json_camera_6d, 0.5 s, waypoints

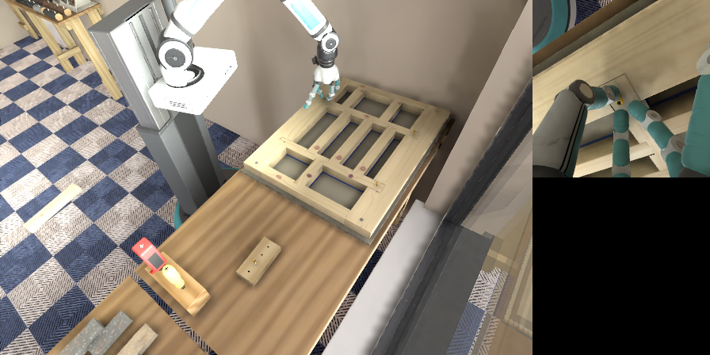R 254 -349 1317, 12 63 77, 85 35 -41, 16, tips 0 -16 147, 113 -37 129, 9 13 147, -10 13 147, -111 -36 130. Base. Camera 900, -11 -63 -77
{"arm": {"position": [0.254, -0.349, 1.317], "rotation": [0.522, -0.698, 0.491, 0.845, 0.345, -0.408], "gripper": 0.016, "thumb": [0.000, -0.016, 0.147], "index": [0.113, -0.037, 0.129], "middle": [0.009, 0.013, 0.147], "ring": [-0.010, 0.013, 0.147], "little": [-0.111, -0.036, 0.130]}, "base": [0.000, 0.000, 0.000]}

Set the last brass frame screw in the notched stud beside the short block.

{"arm": {"position": [0.236, -0.297, 1.237], "rotation": [0.520, -0.720, 0.459, 0.832, 0.305, -0.463], "gripper": 0.020, "thumb": [0.000, -0.018, 0.147], "index": [0.113, -0.037, 0.130], "middle": [0.010, 0.014, 0.147], "ring": [-0.011, 0.015, 0.147], "little": [-0.114, -0.037, 0.128]}, "base": [0.000, 0.000, 0.000]}
